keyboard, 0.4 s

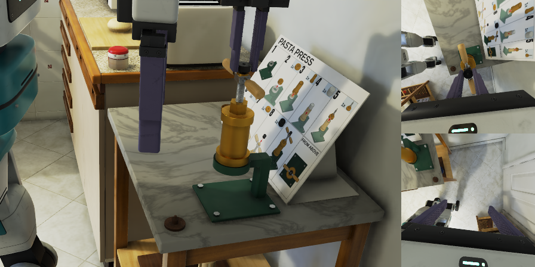R -38 286 599, 0 100 0, 3 0 -100, 128. L 112 335 964, 0 100 0, 98 0 22, 27. Base. Camera 658, 4 45 89, 100 -8 0

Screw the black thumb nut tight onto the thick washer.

L> e45 x7
